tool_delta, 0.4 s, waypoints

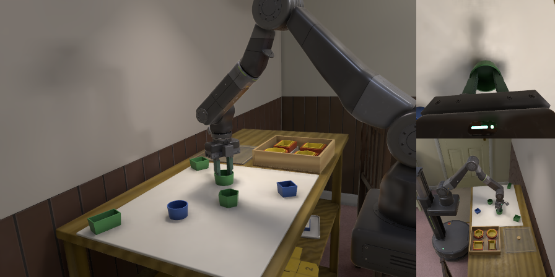R 30 388 1045, 0 100 0, 88 0 47, 35. Base. Camera 1243, -1 24 97, 100 6 0

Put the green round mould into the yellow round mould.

R501503457500500500501 B500500500
